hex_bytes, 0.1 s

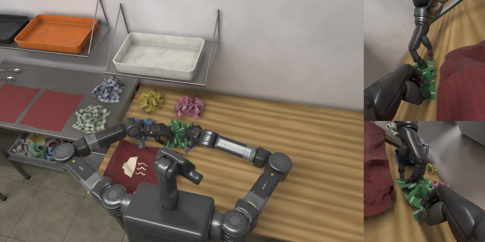R -82 1261 883, -11 98 17, -53 -20 83, 14, tips 15 32 125, 21 61 125, 4 62 125, -12 62 122, -28 64 109. L -201 1261 887, 20 98 6, -94 21 -28, 14, tips 15 -33 124, 21 -62 125, 4 -62 126, -12 -62 122, -28 -64 109. Base. Camera 1293, -8 78 63, 99 10 0

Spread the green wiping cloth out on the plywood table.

7FF7F382F800800800DAA80080080080080080080080080080080080080080080080280782F800800800DAB800800800800800800800800800800800800800800800800800800
